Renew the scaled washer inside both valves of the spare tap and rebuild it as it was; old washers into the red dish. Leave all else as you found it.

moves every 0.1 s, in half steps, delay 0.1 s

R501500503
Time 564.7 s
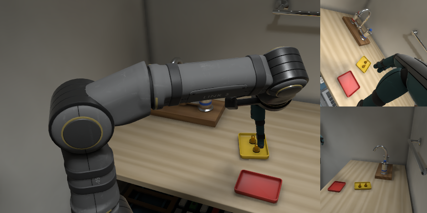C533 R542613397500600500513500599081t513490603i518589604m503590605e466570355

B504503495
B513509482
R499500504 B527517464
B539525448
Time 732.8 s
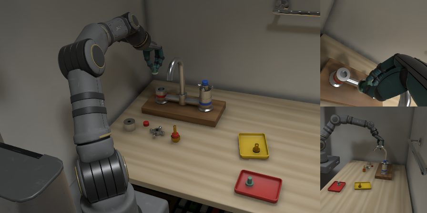C533 R484636527500600501573499568005t513529604i518548605m504545605e449582430

R495480352497498501500t501510497
R499492351t502510497
R508500350497498501500
R516502351
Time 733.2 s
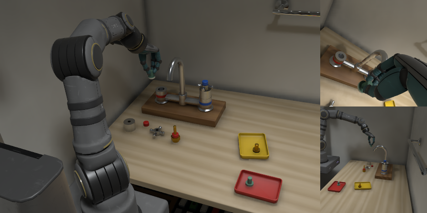C533 R482631505500600501573499569005t513529604i518548606m504545605e454571407

R528502353498498499500
R538500356
R549500360498498499500
R560500364498498499500
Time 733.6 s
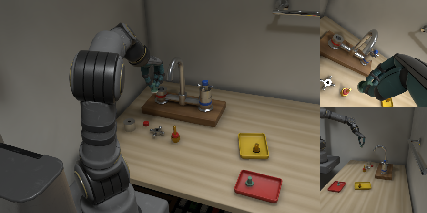C533 R485631482500600501572500570005t513529604i517548606m504545605e468572384

R574500369e541566366
R584500377e529574375
R594500385498498499500
R602502392e511576402
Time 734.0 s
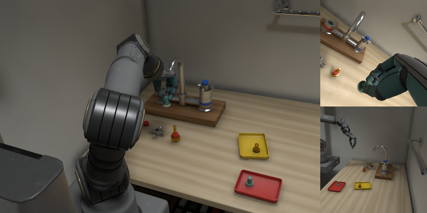C533 R495631462500600501571500571005t513529604i517548606m504545605e476581363

R609510401e512574417
R615524409e512568434
R616546422498498499500e509558450
R615568432m500499500e506546464
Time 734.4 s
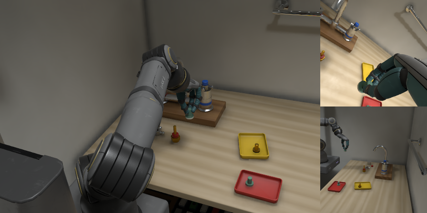C533 R512632446500600500570500571005t513529604i517548606m504545605e478592349

R614584442e511536476
R612592448e518530485
R612594452
R613594457500498500500
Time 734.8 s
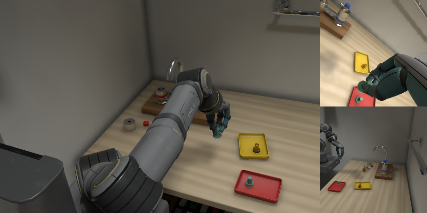C533 R529643436500600500569500572005t513529604i517548606m504545605e480599344

R615596462e547532504
R616596466e557540507
R612600471e560544510
R602600474499500497500e559546514
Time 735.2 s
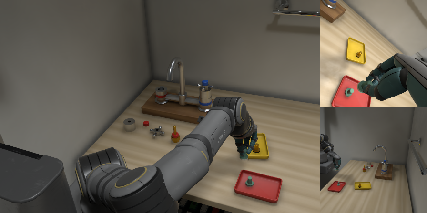C533 R546658429499600500569500573005t513529604i517548606m504545605e487604344

R576586482e547540512
R550566490
R525540496
hold
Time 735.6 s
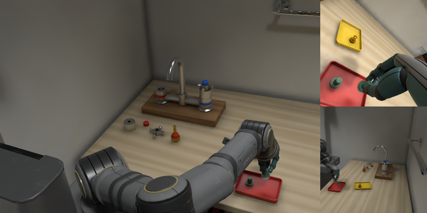C533 R559672426499600500568500573005t513529604i517548606m504545605e494611345

Rt502507498i500493498
hold
hold
Rt501507498m499500500
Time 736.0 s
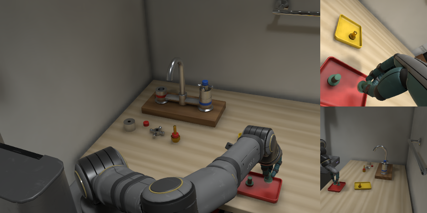C533 R561674425500600500569500573005t513529604i518548606m504545605e495612346

hold
R501500504
hold
hold
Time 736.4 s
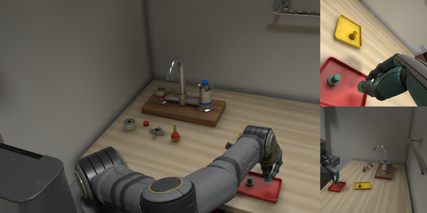C533 R561674425500600500569500573005t513529604i518548606m503545605e495612346

hold
R499498502
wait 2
R499500502e497476509
Re491436531
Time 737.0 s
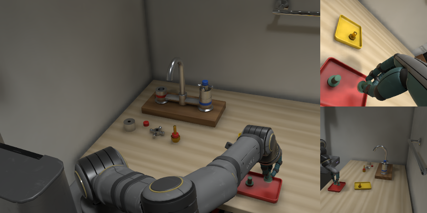C533 R561674426500600500569500573005t513529604i518548606m503545605e495612346

Re485404554
Re482394570
R502498501500500500500e480402576
Re482416574
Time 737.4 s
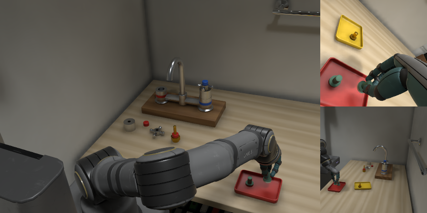C533 R560675426500600500568500573005t513529604i518548606m503545605e494600352

Re484432569
Re486444563
Re488456559
Re489462555
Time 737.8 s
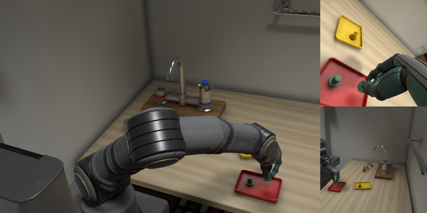C533 R561674426500600500568500573005t513529604i518548606m503545605e491589363

Re490468552
Re492472548
Re492476546
Re492478546
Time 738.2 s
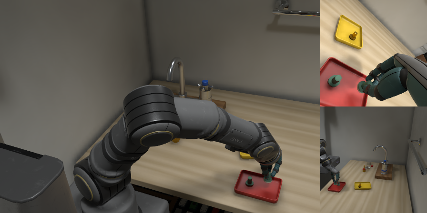C533 R561674426500600500568500573005t513529604i518548606m503545605e490583371

Re492480548
Re491482550
Re491484550
Re492488542
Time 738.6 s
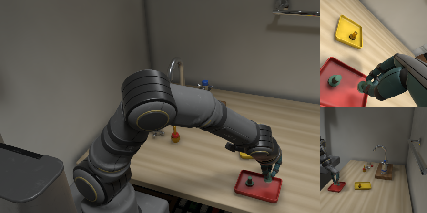C533 R561674426500600500569500573005t513529604i518548606m503545605e489580378

hold
hold
hold
hold
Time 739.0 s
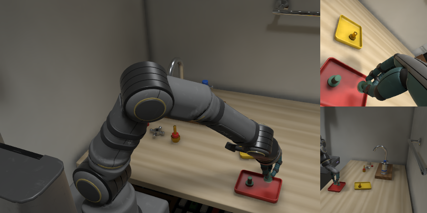C533 R561674426500600500569500573005t513529604i518548606m503545605e488579383

hold
R499508502501500496500
R499518502504500495500
R498532499505500493500
R500544500505500493500
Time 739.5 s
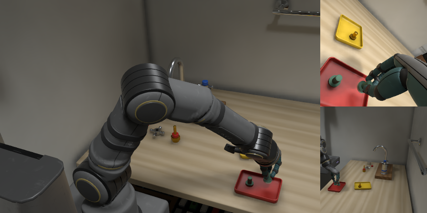C533 R561676426502600501569498573005t513529604i518548606m503545605e488579382

R500544500i499492497m501500500
R500538500
hold
R499512502
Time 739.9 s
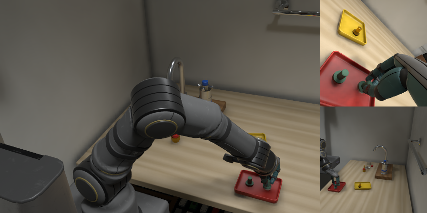C533 R561682426504600502568495573005t513529604i518548606m504546605e492583376

hold
hold
hold
R500500500500502500500t501505498i499494498
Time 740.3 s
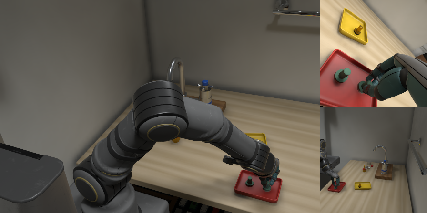C533 R561683426504600503568495573005t513529604i518548606m504546605e493584375

R500500500500504500500t500502499i500498499
Rt500499500i500501500m500501500
Rt500499500i500501500m500502500
Rt500498500i500502500m500503500
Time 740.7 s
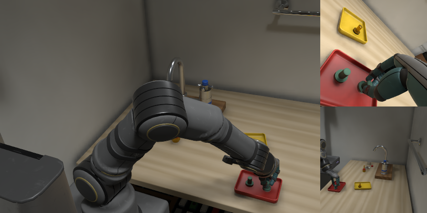C533 R561683426504600502570495572007t513528604i518549606m504546605e493584375

R499496504t500498500i500502500m500503500
R492486516500498500500t500495500i500507500m500507500
R482472534499496502500t500490500i500511499m500513500
R470462568
